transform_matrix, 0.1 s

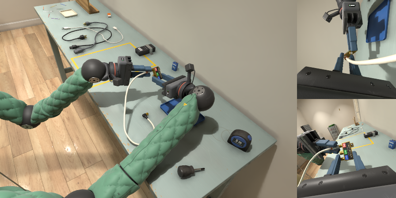R 918 34 123, -30 93 -19, 95 29 -10, 37. L 878 59 147, 98 -16 -14, -13 9 -99, 17. Camera 602 -549 631, 31 66 -69, 92 -39 4
right matrix: 0.042 0.952 -0.302 0.918 0.209 0.287 0.935 0.034 0.977 -0.102 -0.187 0.123; gripper: 0.037
left matrix: -0.170 -0.127 0.977 0.878 -0.983 0.094 -0.159 0.059 -0.072 -0.987 -0.141 0.147; gripper: 0.017

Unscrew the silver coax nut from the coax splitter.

right matrix: 0.042 0.952 -0.303 0.919 0.207 0.288 0.935 0.035 0.977 -0.102 -0.185 0.123; gripper: 0.000
left matrix: -0.259 -0.246 0.934 0.878 -0.849 0.519 -0.099 0.060 -0.461 -0.818 -0.343 0.149
